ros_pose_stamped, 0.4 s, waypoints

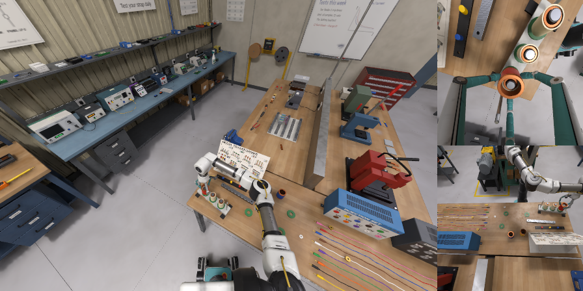R 576 87 116, 0 0 -100, -76 64 0, 52, tips 0 -30 198, 29 16 199, -30 17 199. Base. Camera 60 -5 1137, 68 -1 -73, -2 -100 0
pose: {position: {x: 0.5755, y: 0.0874, z: 0.1164}, orientation: {x: 0.421, y: -0.907, z: 0.000, w: 0.000}}
gripper: {position: 0.0521}
thumb: {thumb_x: 0.0000, thumb_y: -0.0305, thumb_z: 0.1980}
index: {index_x: 0.0287, index_y: 0.0158, index_z: 0.1987}
middle: {middle_x: -0.0298, middle_y: 0.0166, middle_z: 0.1989}
base: {forward: 0.0000, left: 0.0000, turn_left: 0.000}

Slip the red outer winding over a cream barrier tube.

pose: {position: {x: 0.5758, y: 0.0874, z: 0.0967}, orientation: {x: 0.422, y: -0.907, z: 0.000, w: -0.001}}
gripper: {position: 0.0372}
thumb: {thumb_x: 0.0000, thumb_y: -0.0194, thumb_z: 0.1951}
index: {index_x: 0.0099, index_y: 0.0072, index_z: 0.1937}
middle: {middle_x: -0.0090, middle_y: 0.0063, middle_z: 0.1929}
base: {forward: 0.0000, left: 0.0001, turn_left: 0.000}
